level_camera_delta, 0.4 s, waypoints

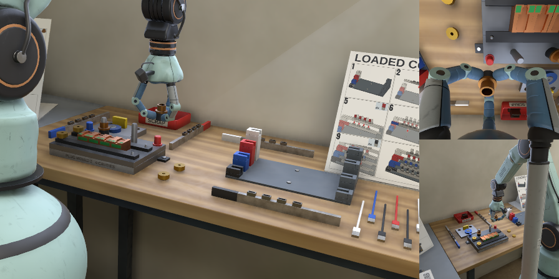R -92 292 1027, 1 100 1, -61 0 79, 19, tips 0 -19 132, 14 8 132, -15 9 132. Base. Camera 381, 2 31 95, 100 -7 0

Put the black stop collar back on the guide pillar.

R440505501500500501486t500506497i493496496m507495495 B500500500
